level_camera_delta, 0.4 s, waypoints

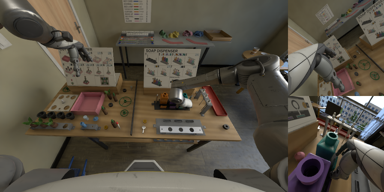R 307 646 428, 2 98 21, 100 0 -6, 41, tips 12 12 134, 16 92 136, 7 47 74, -11 44 65. L -284 263 405, 0 100 0, 0 0 -100, 104, tips 9 10 133, 25 -112 135, 6 -113 135, -11 -113 131. Base. Head 0 50. Camera 688, 0 77 64, 100 0 0

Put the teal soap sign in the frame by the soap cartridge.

R500500500500500500532t496473497i500518500m500501505r500500505 L501500500 B500500500 E500500
